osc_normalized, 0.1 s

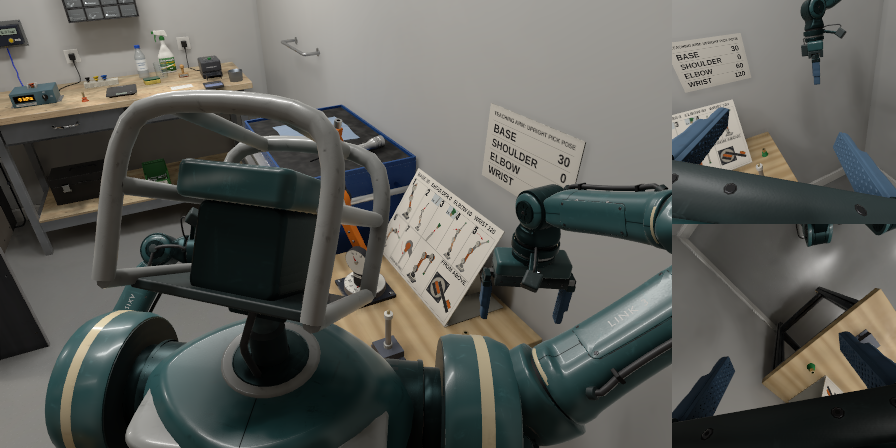R 348 -331 340, 0 0 -100, 0 100 0, 110. L 399 118 404, 14 -99 -7, -93 -11 -36, 110. Base. Camera -292 -134 904, 84 15 -52, 15 -99 -5

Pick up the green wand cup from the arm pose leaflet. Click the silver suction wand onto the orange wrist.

[0.000, 0.000, 0.000, 0.000, 0.000, 0.000, -1.00, 0.000, 0.000, 0.000, 0.000, 0.000, 0.000, -1.00, 0.009, 0.029, -0.016]
